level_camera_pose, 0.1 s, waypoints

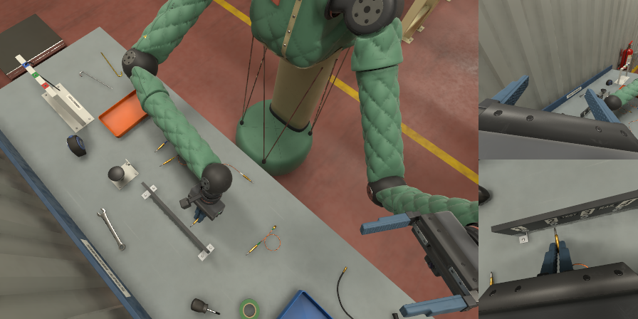R -129 916 180, -33 88 -35, -72 0 69, 6. L 218 427 15, -98 7 -17, -13 37 92, 110. Camera 974, 0 92 39, 100 0 0
R468729295467588465428500569006 L555607254402507483487537592110

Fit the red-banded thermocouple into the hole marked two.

R468729295467588466428500570000
